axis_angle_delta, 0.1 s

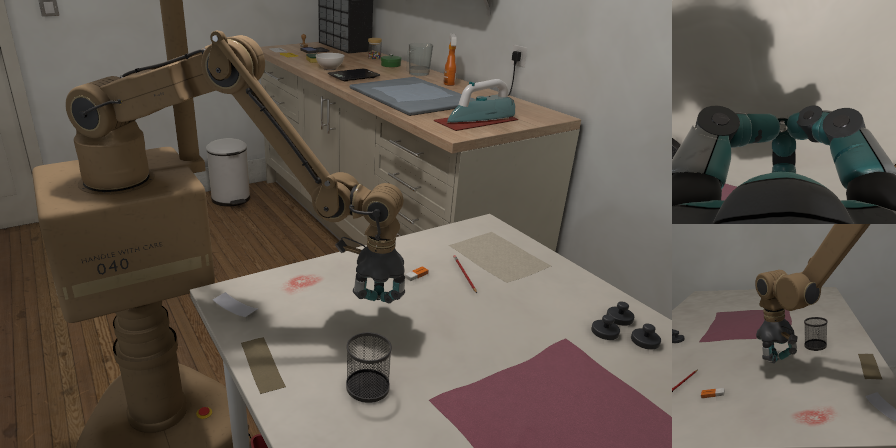R 520 447 857, 0 0 -100, 0 100 0, 10, tips 0 -16 109, 13 7 111, -13 7 111. Camera 1425 -128 1575, -79 41 -45, 46 89 0

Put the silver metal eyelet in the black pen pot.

position: 0.2 -0.1 0.5; gripper: 0.0; thumb: 0.0 0.4 -0.3; index: -0.5 -0.3 -0.5; middle: 0.5 -0.3 -0.5
